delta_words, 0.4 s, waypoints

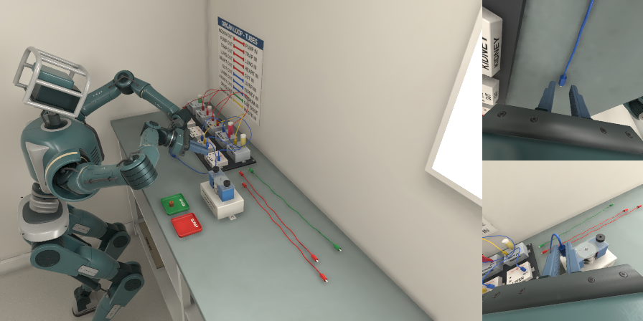R -123 760 1216, 90 43 11, 12 0 -99, 13. L -290 932 1487, -26 93 25, -69 0 -73, 28. Base. Camera 973, 1 55 83, 100 -2 0

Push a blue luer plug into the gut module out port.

R right 0 close 12 L down 28 tipaway 0 B500500500
